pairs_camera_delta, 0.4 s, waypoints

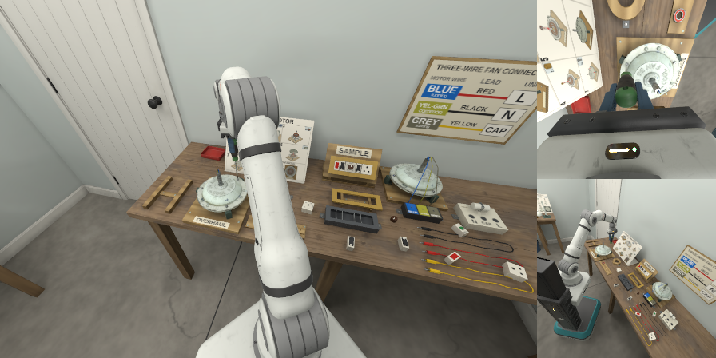R -141 -128 847, 0 73 68, -12 68 -73, 31. Base. Head -35 43. Camera 706, 0 -74 -68

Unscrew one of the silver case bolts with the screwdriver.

position x=+0 y=+8 z=+5 rotation rx=+0.0 ry=-1.5 rz=-1.4 grip=-9 | base forward=+0 left=+0 turn_left=+0.0
